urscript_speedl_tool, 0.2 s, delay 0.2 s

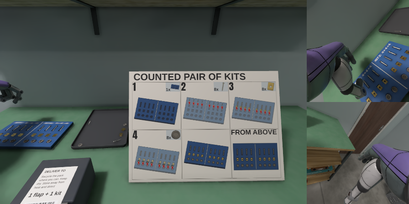R 424 130 -230, 12 98 12, 69 -17 70, 96, tips 15 -12 123, 21 106 124, 4 106 125, -13 107 122. L -529 253 459, 1 100 3, -36 3 -93, 27, tips 16 -18 106, 16 -76 108, 6 -44 74, -10 -40 66. Base. Head 45 27. Camera 369, 0 45 89, 100 0 0

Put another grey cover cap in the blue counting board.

halt
